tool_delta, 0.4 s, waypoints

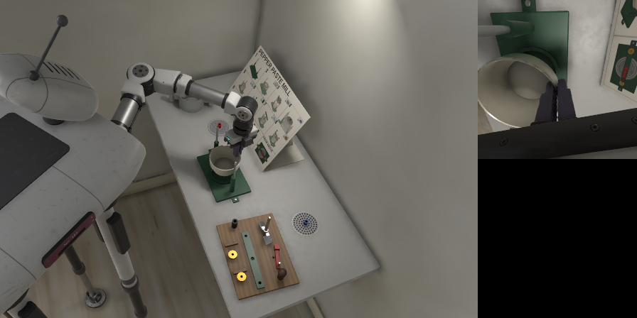R 103 1199 956, -5 100 -4, 82 6 57, 4. Camera 1304, 7 79 61, 100 -9 0

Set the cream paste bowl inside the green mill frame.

R501503536501500500496
